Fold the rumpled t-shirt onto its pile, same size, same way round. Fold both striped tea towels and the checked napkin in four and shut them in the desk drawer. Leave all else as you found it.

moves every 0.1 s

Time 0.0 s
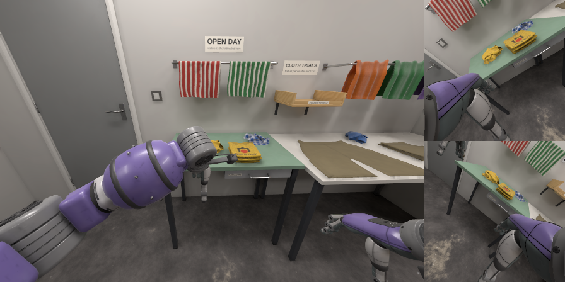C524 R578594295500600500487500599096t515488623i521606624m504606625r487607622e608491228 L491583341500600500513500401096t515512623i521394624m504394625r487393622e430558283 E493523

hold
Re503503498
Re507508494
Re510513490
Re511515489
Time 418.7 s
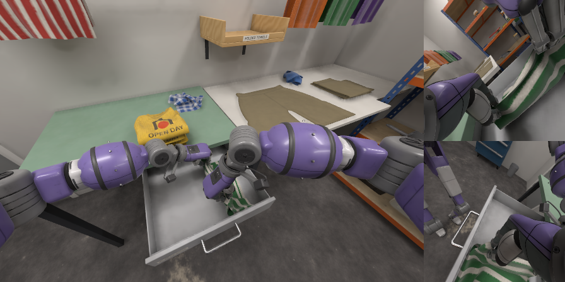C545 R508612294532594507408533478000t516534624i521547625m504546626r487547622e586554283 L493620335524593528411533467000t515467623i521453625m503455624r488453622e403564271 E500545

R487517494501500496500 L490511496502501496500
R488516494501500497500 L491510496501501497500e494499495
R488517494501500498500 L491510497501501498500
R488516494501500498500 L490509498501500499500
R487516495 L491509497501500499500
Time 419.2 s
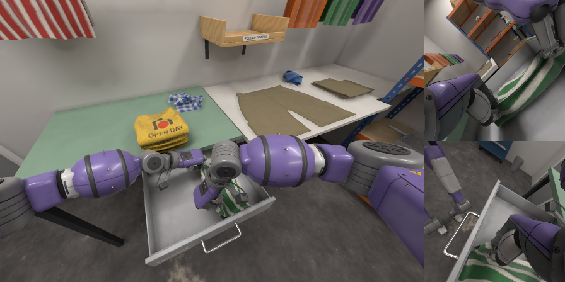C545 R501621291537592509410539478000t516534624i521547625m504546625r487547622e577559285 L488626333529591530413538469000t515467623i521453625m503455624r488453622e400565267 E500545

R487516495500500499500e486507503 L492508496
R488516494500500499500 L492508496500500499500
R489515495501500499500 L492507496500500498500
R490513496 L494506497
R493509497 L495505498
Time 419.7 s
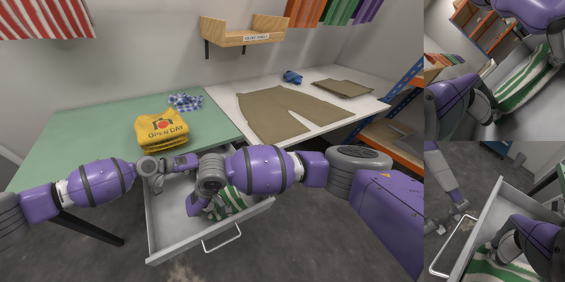C545 R495629288539591510411540479000t516534624i521547625m504546625r487547622e570563286 L484629331531590531414540470000t515467623i521453625m503455624r488453622e399570262 E500545

R497505498
hold
hold
hold
R498500502 L499502502
R497501505 L497502504
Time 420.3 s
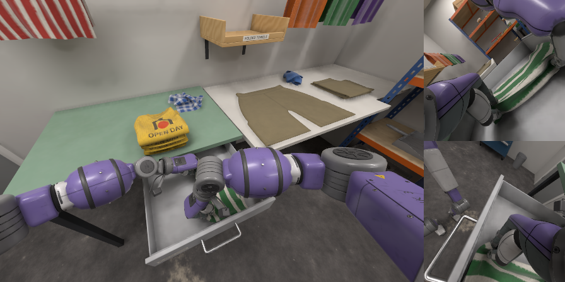C545 R494630288539592510411540479000t516534624i521547625m504546625r487547622e569564286 L483630331531590531413540470000t515467623i521453625m503455624r488453622e399570262 E500545

R497501506 L496502504
R498500505 L496502504
R498500503
L499500501501500500500
L500500500
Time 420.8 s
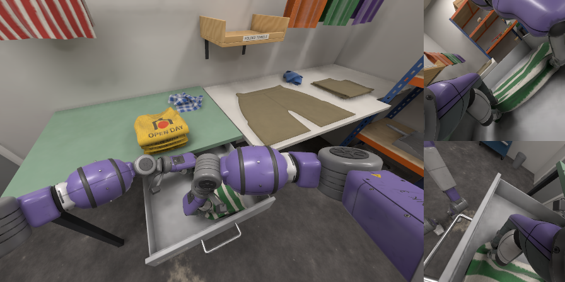C545 R493630290539592510411540478000t516534624i521547625m504546625r487547622e567564287 L482630333531590531413540470000t515468623i521453625m503455624r488453622e399571261 E500545

hold
Rt503531486 Lt504468487i497519490
R498500500t502523491i499490495m501499497r499506501 L498501500t503477492i499510495m502502498r499493501
R496500499500500499500t500504499i500509501m500510499r499518502 L496501499t501496499i500491500m501487501r498484501
R495500499t499490501i500521501m500520501r500519500 L495501498t500509501i500481501m499476502r499479500
R495500499t498486501i499521500m500518500r500517499 L495500498t499512501i499482500m500480501r501485499
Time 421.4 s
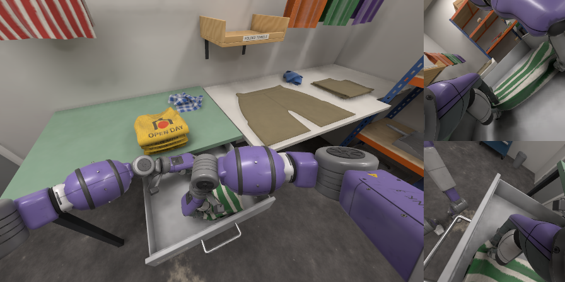C545 R492630289540591510411541478005t516535623i521555625m504555625r486561623e566564287 L480631332531590531413540470007t516466623i522445625m504443625r486440623e398572260 E500545

R495500499i499518499m500515500r501510499 L496499499t499513501i499482500m501486499
R496500499t500494500i500507500m500509500r501506499 L496500499t500506500i499491500m501494499r501494499
R496500499t500499500m500505500 L495500498i499496500m500498499r500496500
R495500499 L495500498m500499500
R495500499i500499500 L495500498
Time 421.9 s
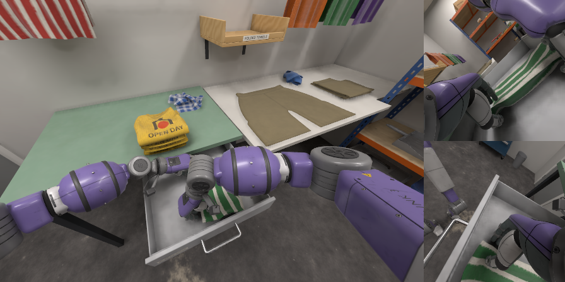C545 R489630289540591510411541479034t515522624i521572626m504571625r488571621e564565287 L478630331531590531413540470034t515478624i521429625m504429625r488429622e397572258 E500545

R495500499 L496500499t500499500
R495500499 L496500499
R495500499 L496500499
R497500499 L497500499
hold
